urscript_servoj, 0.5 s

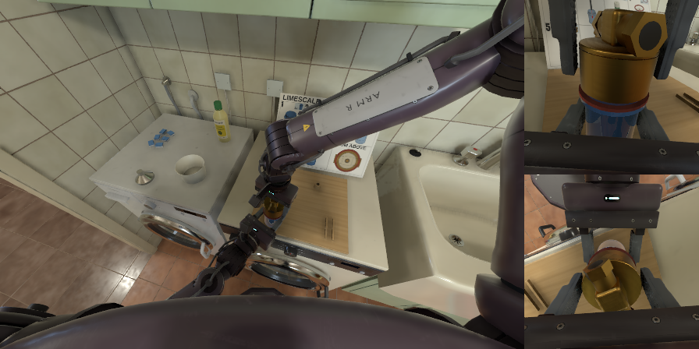R joints 127 8 -132 113 -44 21 -137, 402 -34 124, 0 1 -100, 53 85 0, 72. L joints -14 29 -49 115 16 -4 -171, 410 -40 64, 78 -61 -14, -61 -79 0, 56. Torso joints 765. Base. Camera 130 1 620, 63 1 -78, 1 -100 0
servoj([2.2246, 0.1388, -2.3031, 1.9808, -0.7628, 0.3706, -2.3957]) # right
rq_move(88) # right
servoj([-0.2393, 0.5121, -0.8572, 2.0043, 0.2736, -0.0675, -2.9829]) # left
rq_move(126) # left
set_torso([0.765])
set_base([0.000, 0.000, 0.0000])

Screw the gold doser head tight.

servoj([2.2293, 0.1373, -2.3085, 1.9810, -0.7563, 0.3753, -2.4342]) # right
rq_move(127) # right
servoj([-0.2395, 0.5119, -0.8574, 2.0028, 0.2737, -0.0653, -2.9829]) # left
rq_move(148) # left
set_base([0.000, 0.000, -0.0003])
